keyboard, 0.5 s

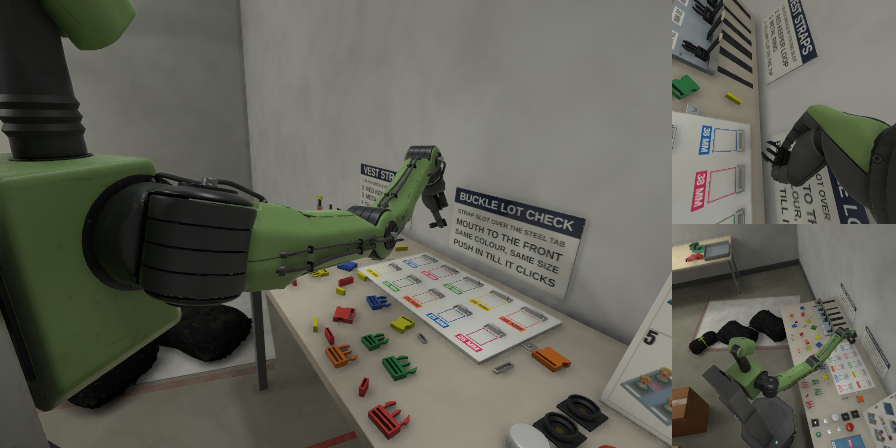R 296 283 886, 42 91 -7, 19 -2 98, 17, tips 15 25 124, 14 69 125, 7 45 63, -10 42 56. Base. Camera 439, 0 32 95, 100 -1 0

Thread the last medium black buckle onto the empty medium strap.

> a94 f1 w94 q23 l13 x15
